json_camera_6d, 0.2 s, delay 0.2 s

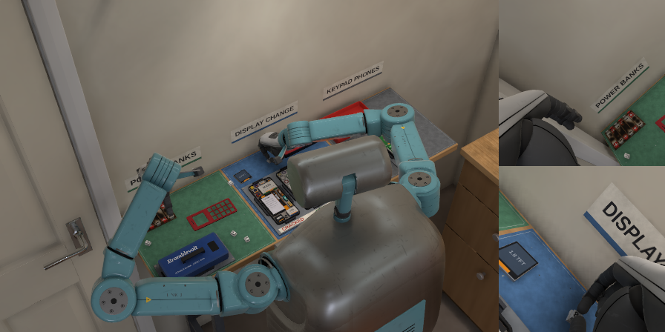R 66 -21 2078, 1 64 77, -66 -58 49, 0, tips 17 35 107, 19 55 108, 7 44 64. L -223 73 1598, 4 67 74, 53 61 -58, 96, tips 15 12 123, 21 -106 124, 4 -106 125. Base. Camera 1551, -4 -67 -74
{"right": {"position": [0.066, -0.021, 2.078], "rotation": [-0.754, 0.508, -0.416, -0.656, -0.577, 0.486], "gripper": 0.000, "thumb": [0.017, 0.035, 0.107], "index": [0.019, 0.055, 0.108], "middle": [0.007, 0.044, 0.064]}, "left": {"position": [-0.223, 0.073, 1.598], "rotation": [0.845, -0.420, 0.332, 0.534, 0.614, -0.581], "gripper": 0.096, "thumb": [0.015, 0.012, 0.123], "index": [0.021, -0.106, 0.124], "middle": [0.004, -0.106, 0.125]}, "base": [0.000, 0.000, 0.000]}

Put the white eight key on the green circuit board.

{"right": {"position": [0.148, -0.048, 2.068], "rotation": [-0.783, 0.476, -0.401, -0.623, -0.595, 0.508], "gripper": 0.000, "thumb": [0.018, 0.040, 0.104], "index": [0.019, 0.050, 0.106], "middle": [0.007, 0.045, 0.062]}, "left": {"position": [-0.223, 0.073, 1.598], "rotation": [0.844, -0.420, 0.333, 0.534, 0.614, -0.581], "gripper": 0.096, "thumb": [0.015, 0.012, 0.123], "index": [0.021, -0.106, 0.124], "middle": [0.004, -0.106, 0.125]}, "base": [0.000, 0.000, 0.000]}
